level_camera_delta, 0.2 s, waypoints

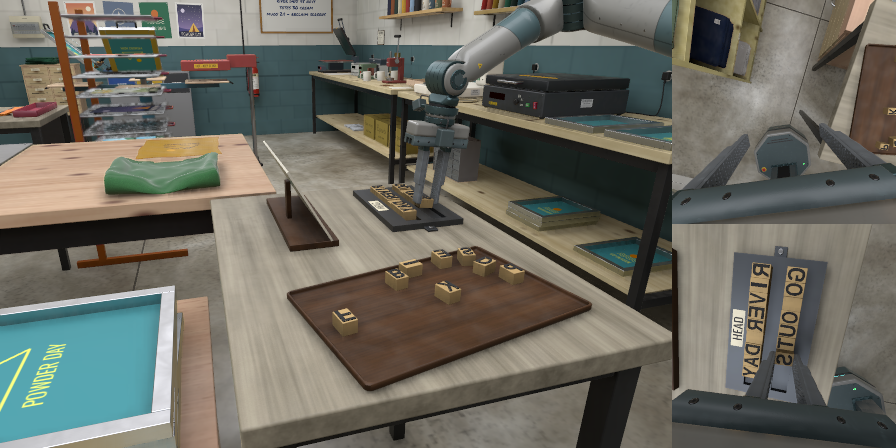R 201 326 1026, -11 99 -3, 95 12 28, 31. L 364 142 316, 0 100 0, -64 0 77, 128. Base. Camera 361, 0 35 94, 100 1 0

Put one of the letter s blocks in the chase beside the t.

R498503501503500491470 L499500500500500500500 B500500500
